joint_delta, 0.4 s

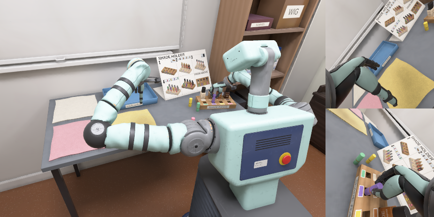R joints 66 52 -29 100 95 -86 23, 606 -145 84, 5 3 -100, 65 76 5, 13, tips 13 27 104, 18 52 105, 3 54 105. L joints 7 95 41 125 119 -101 71, 450 364 231, 0 0 -100, -100 0 0, 81, tips 13 10 103, 18 -89 104, 3 -89 105. Torso joints 119. Base. Camera -341 476 707, 79 -23 -56, -25 -97 4

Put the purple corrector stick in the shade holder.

R484494498499483514489487t501510497i500493498m501495498 B500500500
